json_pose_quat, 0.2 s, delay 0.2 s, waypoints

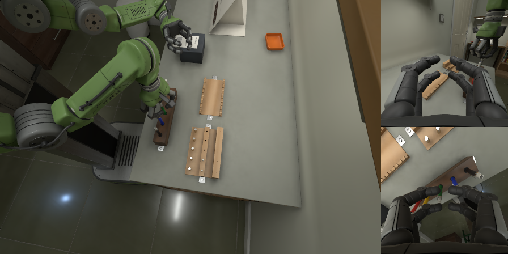R 411 0 145, 1 0 -100, -62 -78 -1, 13, tips 18 -14 130, 18 14 130, -18 14 131, -18 -13 129. L 477 251 190, 50 -87 0, -87 -50 0, 18, tips 18 17 147, 18 -17 147, -18 -17 147, -18 17 146. Base. Camera 561 -296 716, -7 37 -93, 100 6 -5
{"right": {"position": [0.411, 0.000, 0.145], "rotation": [0.003, -0.945, 0.328, -0.003], "gripper": 0.013, "thumb": [0.018, -0.014, 0.130], "index": [0.018, 0.014, 0.130], "middle": [-0.018, 0.014, 0.131], "ring": [-0.018, -0.013, 0.129]}, "left": {"position": [0.477, 0.251, 0.190], "rotation": [0.357, 0.612, -0.354, 0.611], "gripper": 0.018, "thumb": [0.018, 0.017, 0.147], "index": [0.018, -0.017, 0.147], "middle": [-0.018, -0.017, 0.147], "ring": [-0.018, 0.017, 0.146]}, "base": [0.000, 0.000, 0.000]}

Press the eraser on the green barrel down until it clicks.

{"right": {"position": [0.411, 0.000, 0.134], "rotation": [0.000, -0.944, 0.329, -0.004], "middle": [-0.018, 0.014, 0.130], "ring": [-0.018, -0.014, 0.130]}, "left": {"position": [0.477, 0.252, 0.189], "gripper": 0.017, "index": [0.018, -0.016, 0.147], "ring": [-0.018, 0.017, 0.147]}, "base": [0.000, 0.000, 0.001]}
